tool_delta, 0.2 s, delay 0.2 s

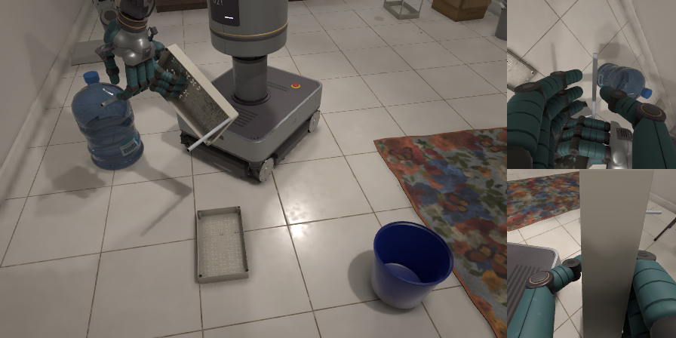R -298 704 1241, 72 51 -48, -50 -11 -86, 0, tips 0 -20 232, 37 6 229, 0 5 229, -37 5 229. L -459 624 1116, -40 90 15, -76 -42 50, 34, tips 0 32 231, 37 -30 235, 0 -30 234, -37 -31 234. Camera 1291, -2 68 74, 100 2 0

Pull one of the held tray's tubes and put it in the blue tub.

R500500500500500500500t500524489i500488494m500488494r500493497 L500508513500500500499t500500501i500500500m500501500r500500501
